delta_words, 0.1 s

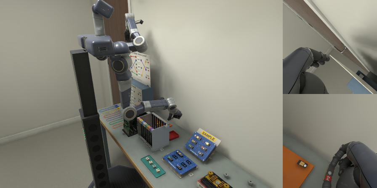R 207 742 1219, -21 96 21, 77 3 64, 19, tips 17 23 107, 17 69 108, 6 45 63, -10 43 56, -22 41 52. L -101 201 1668, 0 100 0, 19 0 -98, 96, tips 15 12 123, 21 -106 124, 4 -106 125, -13 -107 122, -28 -104 102. Base. Camera 846, -2 39 92, 100 5 0

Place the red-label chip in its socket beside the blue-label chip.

R right 13 up 9 near 37 tipnear 1 cw 9 tipleft 1 close 14t500508498i502490496m500500500r500500500l500500499 B500500500
